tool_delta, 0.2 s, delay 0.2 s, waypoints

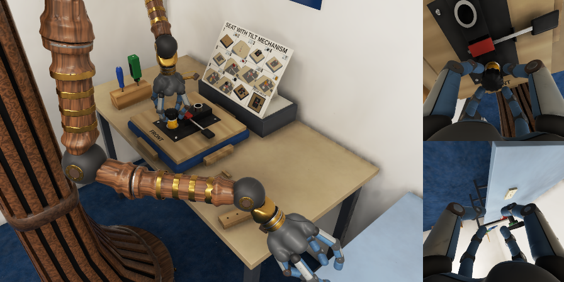R 267 830 512, 68 67 -30, 71 -70 3, 53, tips 0 -37 179, 36 0 179, 0 36 179, -37 0 179. L -176 829 1223, -2 100 -2, 90 1 -44, 66, tips 0 43 179, 43 0 179, 0 -43 179, -43 0 179. Base. Camera 1772, -1 62 78, 100 2 0

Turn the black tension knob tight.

R500500499500500500501t500501500i501500500m500500500r500500500 L500500500499500402501i500500500m500500500r500500499 B500500500
